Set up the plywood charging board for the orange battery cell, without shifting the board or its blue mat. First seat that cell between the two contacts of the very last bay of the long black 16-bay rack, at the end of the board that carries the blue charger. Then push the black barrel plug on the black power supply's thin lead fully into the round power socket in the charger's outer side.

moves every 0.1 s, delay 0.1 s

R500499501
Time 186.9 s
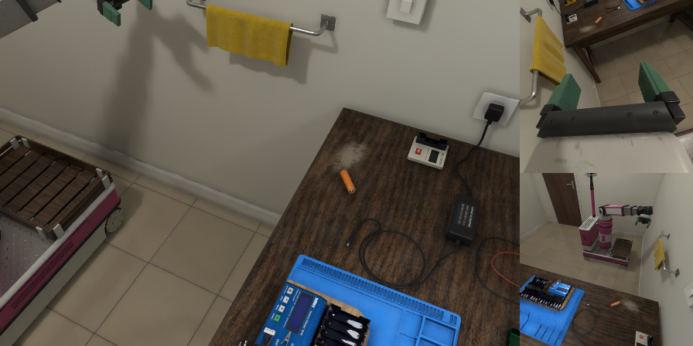C547 R418628516573534441437501422094e362619534

R503500499
R507501496501501500500
R513503492501502501500
R519505488502503502500
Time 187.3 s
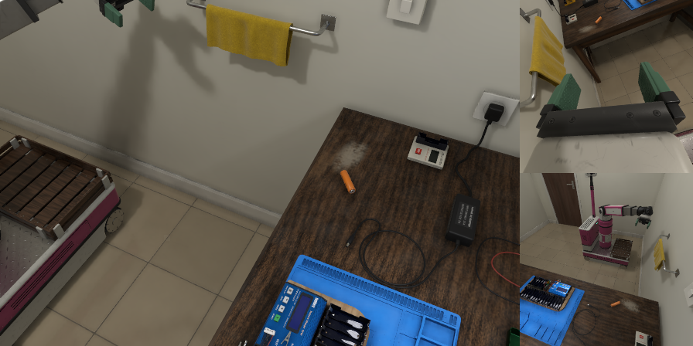C547 R420629515573535441436502423094e363619533

R526507485503505502500
R532509482504506502500
R539511478504506502500
R544513474504507503500
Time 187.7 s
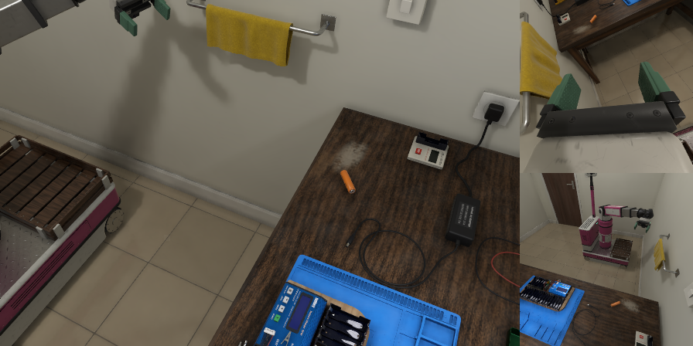C547 R432632508567539438431503428094e375619530

R547513473504507503500
R547513473505507503500
R547513473505507503500
R547514473505508503500
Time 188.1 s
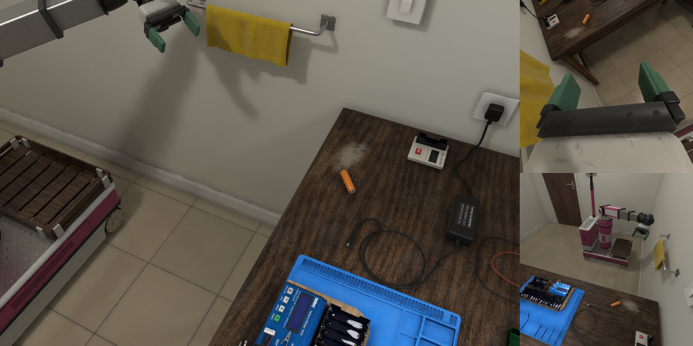C547 R451638497559546434424505435094e396621523

R547513473505508503500
R546513473505508503500
R546513473504508503500
R546513473504507503500
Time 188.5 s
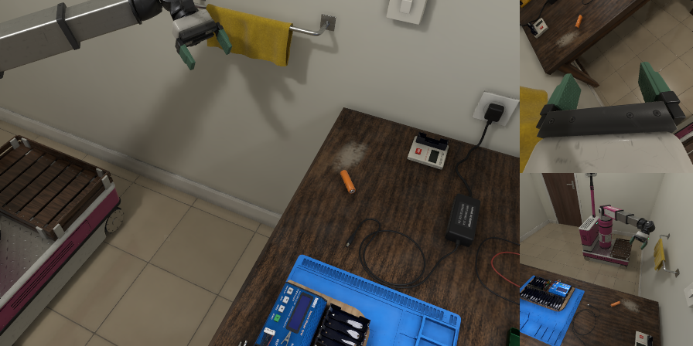C547 R473645484548554431416505446094e425623512

R547513473505507503500
R547512473505507503500
R547513473505508503500
R546513473505508503497
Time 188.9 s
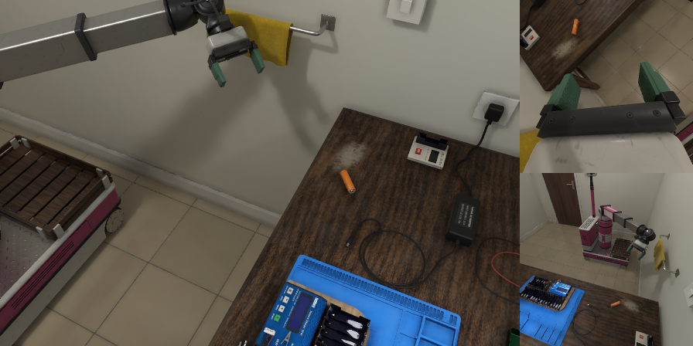C547 R492651472538561431411505455094e449625503

R546513473505508503500
R546512474505507503500
R547512474504507503500
R547512474504508502500
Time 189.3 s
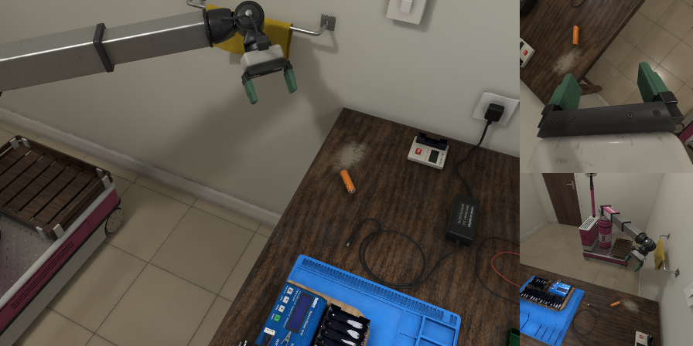C547 R509656462529567431407504464091e467627495

R547513473505508502500
R546514474505507503496
R545516474504507503500
R543519476504506502496
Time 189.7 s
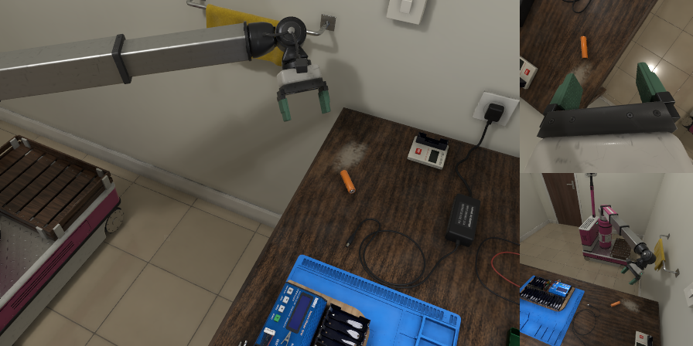C547 R528662451519572433403502474087e491630484

R538521478504505502500
R532521481503504502500
R526519486502503501500
R520515489501503501497
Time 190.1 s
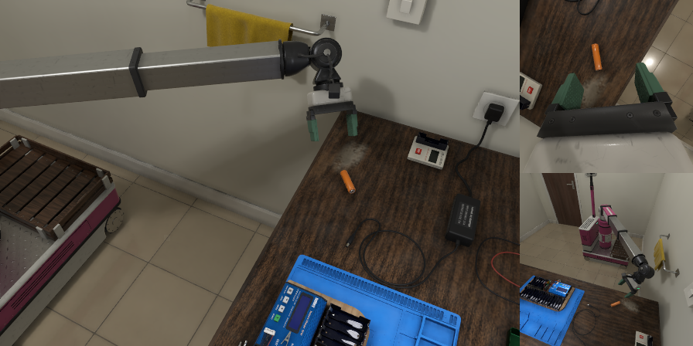C547 R543672442512576436402500481083e511636475

R514511492
R510507495501501500500
R505503497
hold
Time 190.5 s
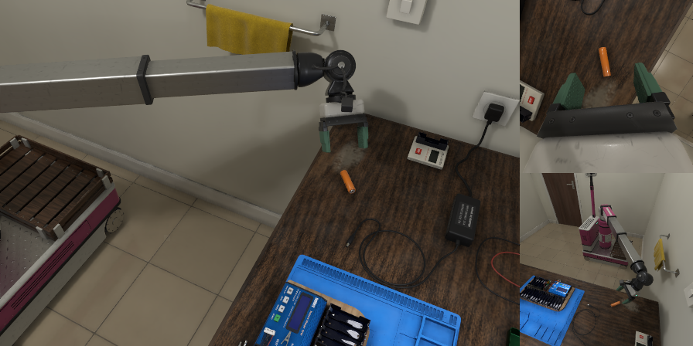C547 R549676439510577437401500484080e519641471

hold
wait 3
R499497502
hold
hold
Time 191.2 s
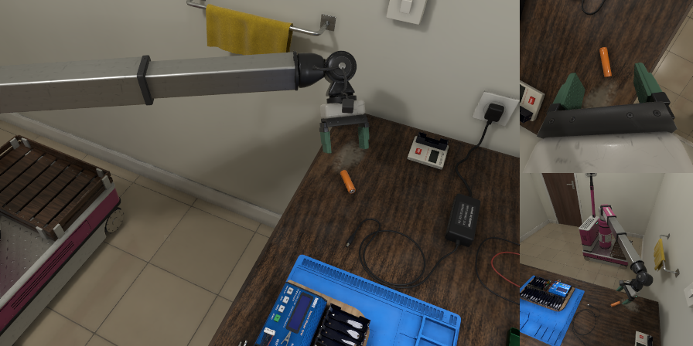C547 R549676439511577437401500484080e519641470

hold
R501501498500500500494
R502504494500500500482
R503509489500499500500
R504512486499498500466
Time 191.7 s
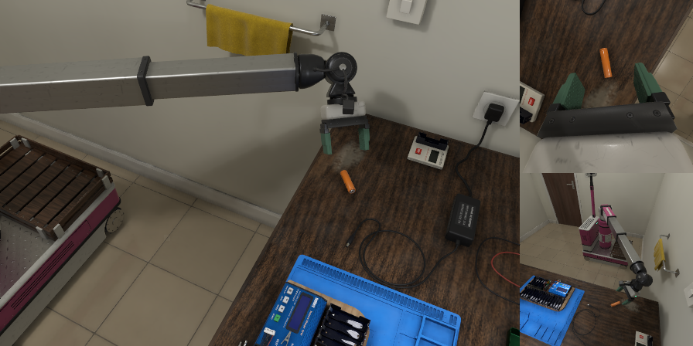C547 R550677438510577437401500484079e520642469

R505516482
R506518480500498500491
R505519482
R503519487500499500500
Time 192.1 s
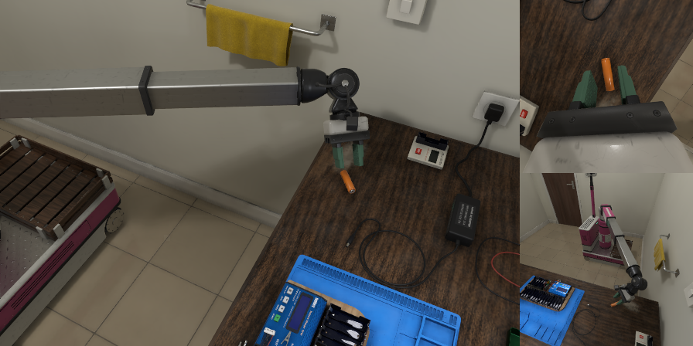C547 R552684431512576437402500481036e521648463

R501517494
R500513499500499500500
R500508501
R500504501
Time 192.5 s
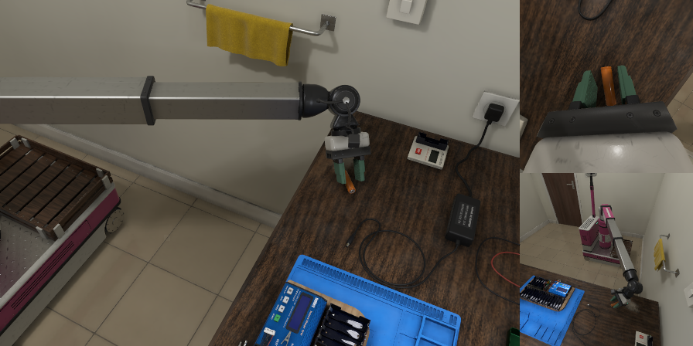C547 R553692427512577437402500480036e522655460

hold
R499498501500500500465
hold
hold
